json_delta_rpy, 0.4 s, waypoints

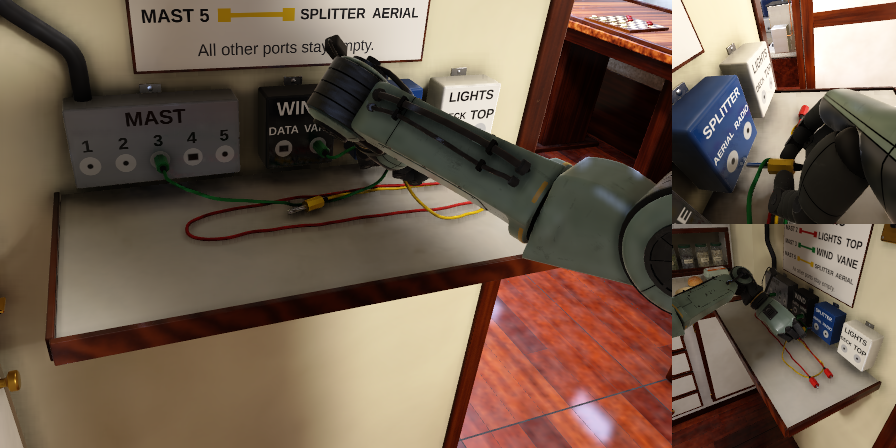R 708 -92 54, 63 -25 -73, -40 -92 -3, 2, tips 20 39 129, 24 68 132, 8 54 76, -14 52 67. Camera 160 463 415, 65 -55 -52, -62 -79 6

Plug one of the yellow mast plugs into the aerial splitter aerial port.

{"arm": {"position": {"x": 5.6, "y": -4.5, "z": -2.1}, "rotation": {"roll": -2.4, "pitch": -5.2, "yaw": -0.1}, "grip": 0.00, "thumb": {"thumb_x": 3.7, "thumb_y": 13.1, "thumb_z": -6.1}, "index": {"index_x": 3.0, "index_y": -12.5, "index_z": -7.0}, "middle": {"middle_x": 0.0, "middle_y": 1.0, "middle_z": -1.0}, "ring": {"ring_x": 0.0, "ring_y": -0.5, "ring_z": -0.3}}}
